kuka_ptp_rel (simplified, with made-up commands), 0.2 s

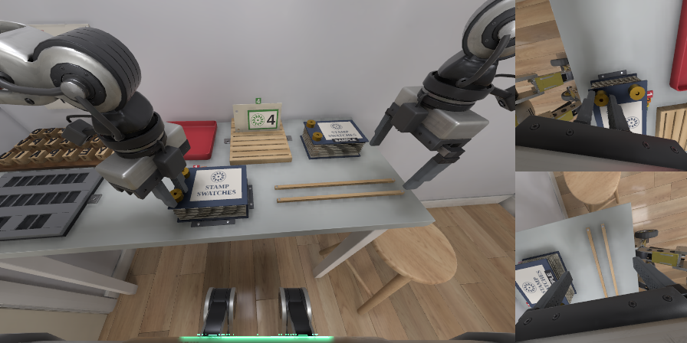R joints 131 64 -120 120 -72 88 -43, 363 -271 100, 0 0 -100, -100 -8 0, 110. L joints 119 49 -108 134 -73 80 -29, 300 154 72, 0 -1 -100, 94 -33 0, 24. Torso joints 251. Base. Head 0 49. Camera 118 0 342, 66 0 -75, 0 -100 0

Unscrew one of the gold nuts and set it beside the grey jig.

L: PTP_REL {A1 1.86, A2 -0.63, A3 -1.98, A4 -0.09, A5 0.58, A6 -1.17, A7 22.93}
L: GRIP(12.4)
